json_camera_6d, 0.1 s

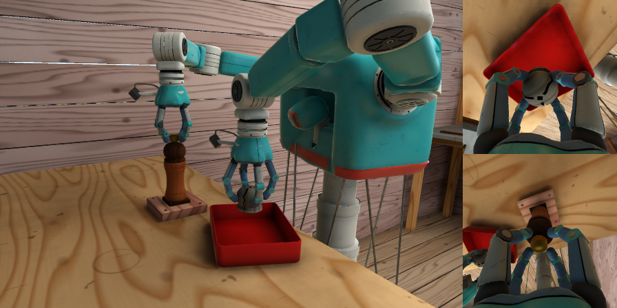R -144 -44 838, 0 97 23, 54 -19 82, 36, tips 0 -25 123, 25 0 123, 0 25 123, -25 0 123. L 40 86 698, -1 97 23, -27 -22 94, 50, tips 0 33 122, 33 0 123, 0 -31 123, -31 0 123. Camera 349, 1 -97 -24
{"right": {"position": [-0.144, -0.044, 0.838], "rotation": [-0.844, -0.122, 0.523, 0.537, -0.191, 0.822], "gripper": 0.036, "thumb": [0.000, -0.025, 0.123], "index": [0.025, 0.000, 0.123], "middle": [0.000, 0.025, 0.123], "ring": [-0.025, 0.000, 0.123]}, "left": {"position": [0.040, 0.086, 0.698], "rotation": [-0.964, 0.050, -0.262, -0.267, -0.222, 0.938], "gripper": 0.050, "thumb": [0.000, 0.033, 0.122], "index": [0.033, 0.000, 0.123], "middle": [0.000, -0.031, 0.123], "ring": [-0.031, 0.000, 0.123]}}

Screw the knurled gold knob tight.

{"right": {"position": [-0.144, -0.043, 0.838], "rotation": [-0.996, -0.025, 0.083, 0.086, -0.229, 0.970], "gripper": 0.036, "thumb": [0.000, -0.025, 0.123], "index": [0.025, 0.000, 0.123], "middle": [0.000, 0.025, 0.123], "ring": [-0.025, 0.000, 0.123]}, "left": {"position": [0.040, 0.086, 0.698], "rotation": [-0.964, 0.050, -0.262, -0.267, -0.222, 0.938], "gripper": 0.036, "thumb": [0.000, 0.017, 0.117], "index": [0.009, -0.008, 0.114], "middle": [0.000, -0.008, 0.114], "ring": [-0.010, -0.006, 0.115]}}
